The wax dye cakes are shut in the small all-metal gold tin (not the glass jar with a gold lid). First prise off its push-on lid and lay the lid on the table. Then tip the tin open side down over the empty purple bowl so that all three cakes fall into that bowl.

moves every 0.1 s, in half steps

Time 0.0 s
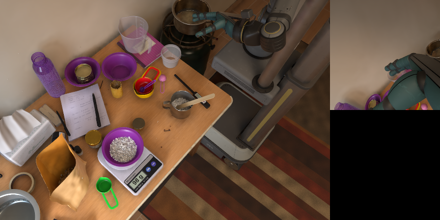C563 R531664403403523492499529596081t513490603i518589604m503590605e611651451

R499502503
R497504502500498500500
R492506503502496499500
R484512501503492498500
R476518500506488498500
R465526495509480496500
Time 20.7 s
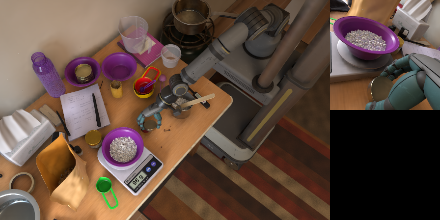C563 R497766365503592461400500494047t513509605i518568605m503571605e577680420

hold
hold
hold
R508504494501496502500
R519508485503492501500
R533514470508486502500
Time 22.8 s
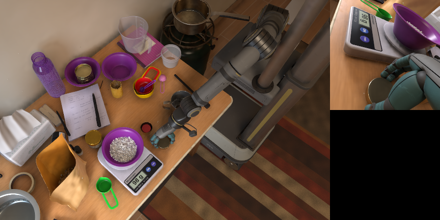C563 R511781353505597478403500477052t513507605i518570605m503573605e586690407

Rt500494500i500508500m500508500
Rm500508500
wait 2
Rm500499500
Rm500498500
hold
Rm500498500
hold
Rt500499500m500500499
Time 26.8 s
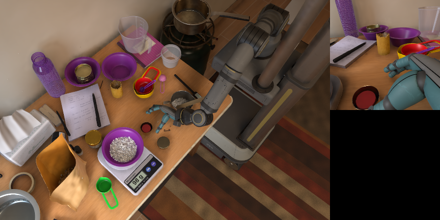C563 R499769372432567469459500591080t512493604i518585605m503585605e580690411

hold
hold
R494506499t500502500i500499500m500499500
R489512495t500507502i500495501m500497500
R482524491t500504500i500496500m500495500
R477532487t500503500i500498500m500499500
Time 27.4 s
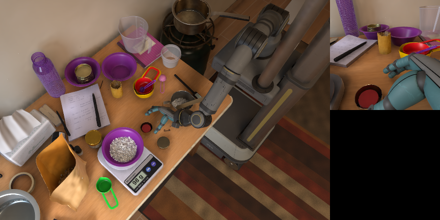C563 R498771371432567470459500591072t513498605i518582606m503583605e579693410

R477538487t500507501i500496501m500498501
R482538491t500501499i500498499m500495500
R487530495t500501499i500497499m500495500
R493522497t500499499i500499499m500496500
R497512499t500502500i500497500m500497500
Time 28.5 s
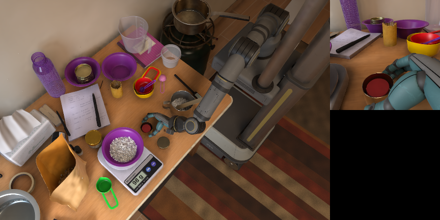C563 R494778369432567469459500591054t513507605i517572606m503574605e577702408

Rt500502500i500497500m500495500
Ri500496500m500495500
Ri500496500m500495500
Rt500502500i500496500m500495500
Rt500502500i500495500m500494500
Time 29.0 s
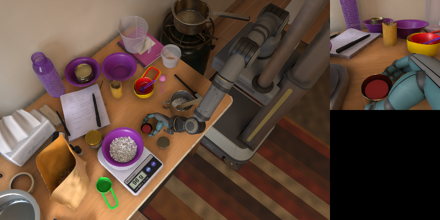C563 R494778369432567469459500591046t513508605i517567606m503566606e577702408

Rt500498500i500495500m500499500
Rt500500499i500499500m500499500
Rt500508499i500497499m500498499
Rt501516499i500493499m500495499
Rt501517498i500491498m500494498
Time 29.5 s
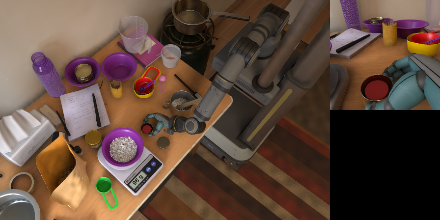C563 R494778369432567469459500591044t513508604i518565605m503565605e577702408

hold
Rt501517498i500488498m500491498
hold
hold
R499492503
R499478503
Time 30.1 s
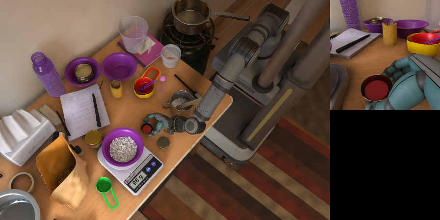C563 R494778369432567469459500591043t513509605i518564605m503564605e577702408

R498456504
R497440507501498502500e511450509
R490430521504496499500e511438517
R481428540509492499500
R467438566515486497500
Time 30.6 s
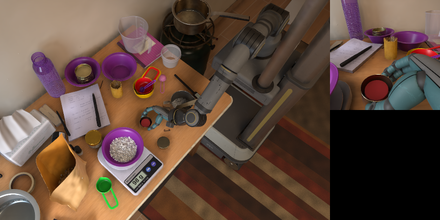C563 R493766370433567469457499590042t513509605i518564605m503563605e578691411

R458448587522480497500
R450460601527476496500
R446466609528474495500
R444470613528472495500
R446474612528472495500
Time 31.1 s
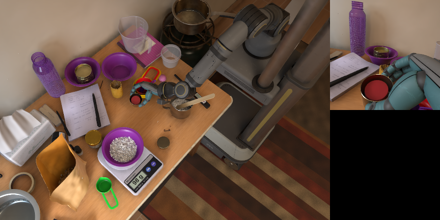C563 R481755393441575472440483578042t513509605i518564605m503563605e576678422

R448478608529472497500e495472539
R450486604531474496500e493484532
R451494599532474497500
R453500595533474499500
R455504591534474501500
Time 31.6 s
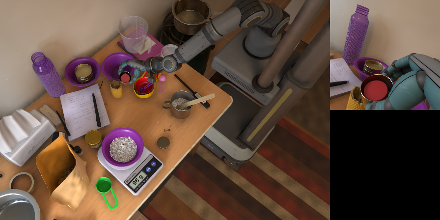C563 R469752416448583480425467557042t513509605i518564605m503563605e573675430

R457506590536474500500
R457508590536474500500
R458508587533474499500
R461508582532476500500
R468506570527478501500
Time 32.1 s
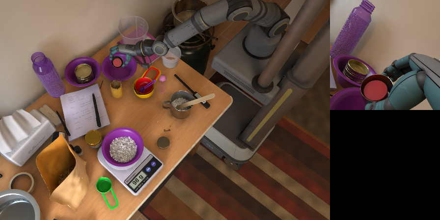C563 R459754436451587493416455530042t513509605i518564605m503563605e566678439

R476502553522484500500
R483502536514488500500
R492502517
hold
hold
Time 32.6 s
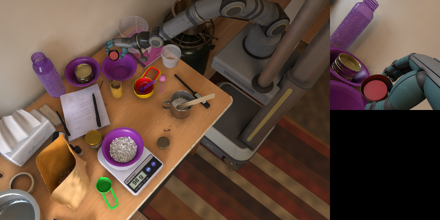C563 R455754444451587498414452518042t513509605i518564605m503563605e563679444

hold
hold
R501502502506498501500
R501502502511496502500
R503502501523492501500
R503502501530488501500
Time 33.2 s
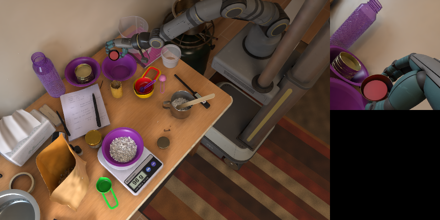C563 R456754444450587504414450510042t513509605i518564605m503563605e563679443

R504502499537486501500
R506502501541484504500
R506504501541484504500
R506504501541484504500
R504504499541484504500
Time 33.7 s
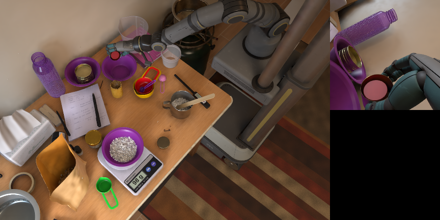C563 R456754444447582523415449486042t513509605i518564605m503563605e564680438

R504502499544484504500
R504504499544486504500
R503504501543488502500
R502504499543488502500
R502504499543488502500
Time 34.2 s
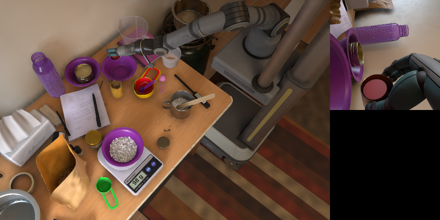C563 R457754444441569542420456460042t513509605i518564605m503563605e566684431

R502504499544488504500
R502504499543490502500
R502504499543490502500
R502504499543490502500
R503502501546490503500
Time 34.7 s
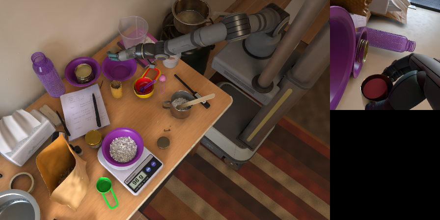C563 R457754444435548559425473439042t513509605i518564605m503563605e567689424

R503500501546490503500
R502498499544490501500e515526465
R502496499543492502500
R502496499543492502500
R503496501544492504500i498489498m501493499
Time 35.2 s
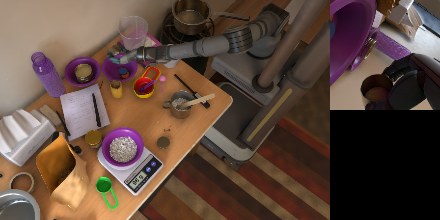C563 R457752444429524567431495428042t513509605i518564605m503563605e570695416

R501492502544494504500
R501490502545496506500
R501486502545496506500
R502484503544496508500
R501482504542496508500
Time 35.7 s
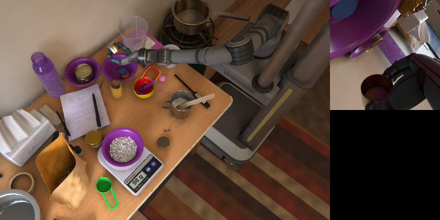C563 R457748444426496567433518428042t513509605i517564605m503563606e573703411

R499484503540498509500
R499486503532498507500
R501492502522498504500
R501496502511500502500
R501500502
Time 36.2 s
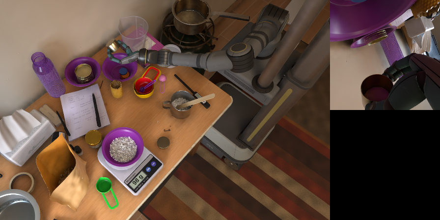C563 R457745444426481564433529431042t513509605i517564605m503563606e575710408

hold
hold
R499502503496500501500t500518498m501493498
R499504503490500500500
R499504503482502498500
R501506502473502496500
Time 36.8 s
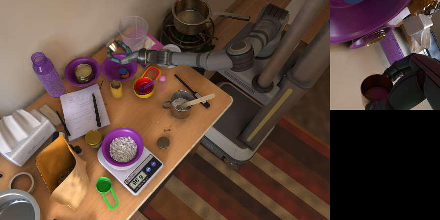C563 R457745444426486566433524430042t513509605i517564605m504563606e575708408

R500506500465504495500
R500508500458504495500
R498506501455504494500
R499508503455504494500
R499508503455504494500
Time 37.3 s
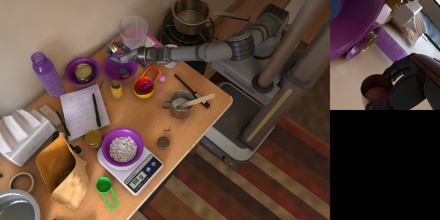C563 R457748444428511569431504428042t513509605i517564605m504563606e573699412

R501508502455504494500
R502506499453504495500
R502506496454506497500
R503506491456508496500
R508504483456510496500
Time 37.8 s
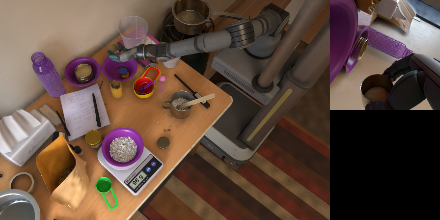C563 R458750443432537563427481434042t513509605i517564605m504563606e571691418

R512500475456512496500
R516500470457514498500
R517500464457514498500
R517500464457516498500
R517500464457516498500
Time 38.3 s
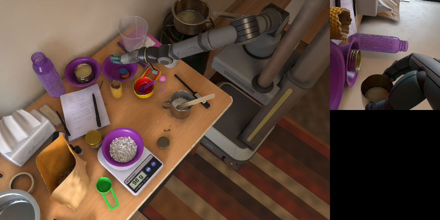C563 R461750435440559554420463452042t513509605i517564605m504563606e573686419

R519500463458516499500
R518500466458516499500
R518500466457516498500
R517500464457516498500
R517500464458516499500
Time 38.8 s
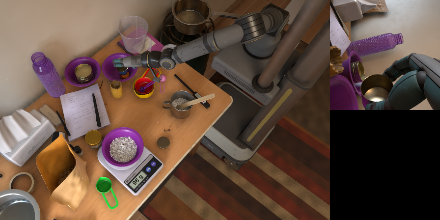C563 R466750426447576538415453477042t513509605i517564605m504563606e577683418

R519500460458516499500
R522502458458518499500
R525502454458520499500
R526504449461522500500
R526504449461524500500
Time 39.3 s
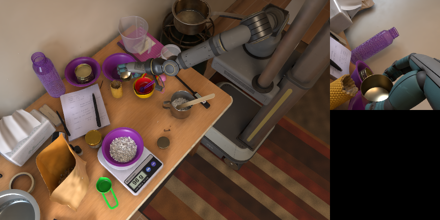C563 R470750416452585521413450503042t513509605i517564605m504563606e581681416

R527504448461524500500t499518498i501490499
R529504446461524500500
R529502446462524501500
R529504446462524501500
R529504446461524500500
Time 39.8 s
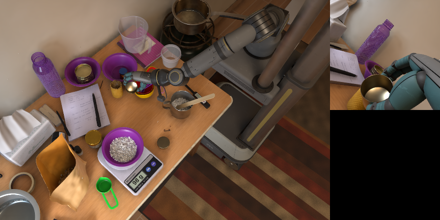C563 R478751401454589502418457537042t511509605i518564606m504563606e583679416

R529506446461524500500t502518498i499490498
R529508446462524501500
R528514445463524503500e510510483
R528518445463524506500
R529524444464526508500
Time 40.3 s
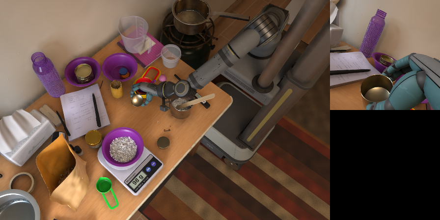C563 R484753387451586485428470563042t512509605i518564606m504563606e585680414

R531528445465528509500t503518498
R532530444465528509500
R531530445465526509500
R529532446465526509500
R525538452468526510500
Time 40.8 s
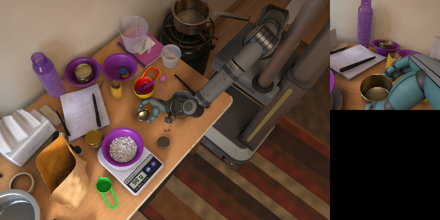C563 R491760374441576474446486583043t513508605i518564606m504563606e586687408

R522548461470522509500
R519558470474518508500
R510566483480514506500e503552479
R505568494485512506500
R500560500491508504500
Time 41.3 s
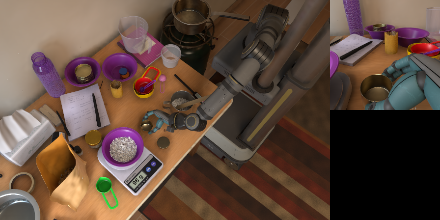C563 R494773369433568470458498591043t513508605i518564606m504563606e586699403

R501548502492504503500
R499532503
R501520502t501514499i500492499m500495499
R499510503t500505500i500497500m500498500
Rt500499500i500501500m500501500
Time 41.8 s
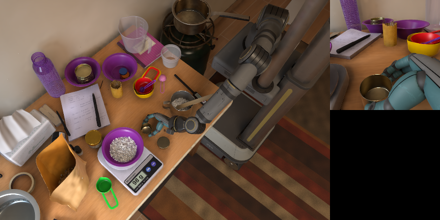C563 R494778369432567469459500591044t513508605i518564606m504564606e586705402

Rt500499500i500501500m500501500
Rt500498500i500502500m500502500
Rt500498500i500503500m500503500
Rt500495500i500507500m500507500
Rt500494500i500510500m500510500
Rt499497500
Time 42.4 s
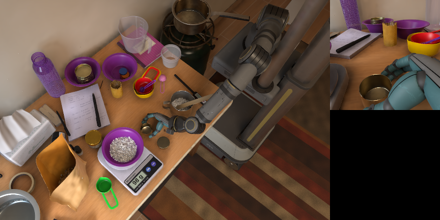C563 R494779369432567469459500591059t513501605i518573606m504573606e586705402

Rt499500499
Rm499502499
Rt500501500
Rt500501500
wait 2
R501496502t500499500m500501500
R505490504t500497500i500503499m500503500
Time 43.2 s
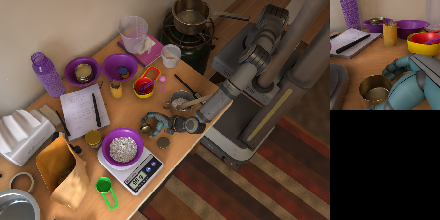C563 R494778369432567469459500591060t513503604i518576606m503576605e586704402

R509476506t500496500i500504499m500504500
R513462508501500497500t500497500i500502499m500502500e507452510
R520442511502500496500t500494500i500505500m500506500e507434517
R526426514504502492500t500498500i500501500m500502500
R530410516505500489500t500494500i500506500m500506500e507408539
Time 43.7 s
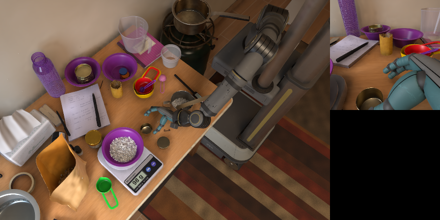C563 R498766370434569471459500591072t513497604i518581605m503582605e588693405

R533402516505500487500t500498500i500502500m500502500e507406546
R530406516505500487500t500494499i500506500m500507500e502416552
R527418515504500488500t500498500i499502500m500502500e503432547
R520438511503500491500t500496499i499504499m500505500
R513458508503500493500
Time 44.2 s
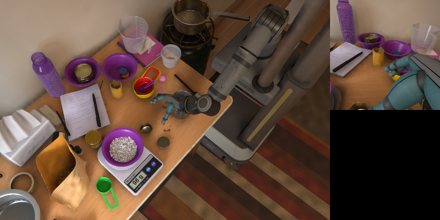C563 R504748373440575472458500591081t512491604i518587605m503587605e589676415

R506480505
hold
hold
hold
hold
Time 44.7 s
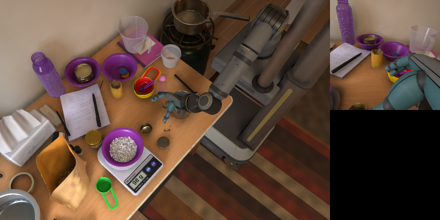C563 R505746374442577473459500591081t512490603i517589604m503590605e589674416

hold
hold
hold
hold
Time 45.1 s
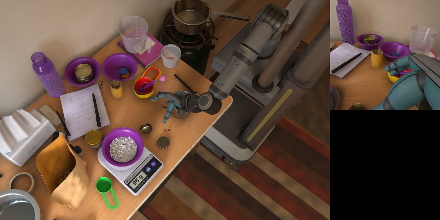C563 R505746374442577473459500591081t512490603i517589604m503590605e589674416

hold
hold
hold
hold
hold
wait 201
done
